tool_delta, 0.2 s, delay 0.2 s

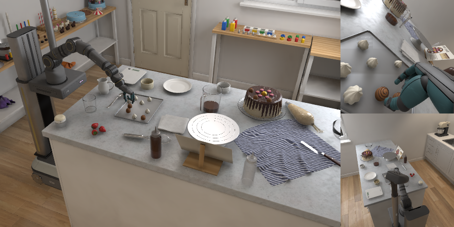R -242 1106 1736, 0 100 0, 87 0 -49, 22, tips 12 16 104, 13 63 105, 6 36 62. Base. Camera 1162, 1 57 82, 100 -1 0

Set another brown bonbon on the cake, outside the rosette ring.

R503499534500500500501t500500500i500500500m500500499 B500500500
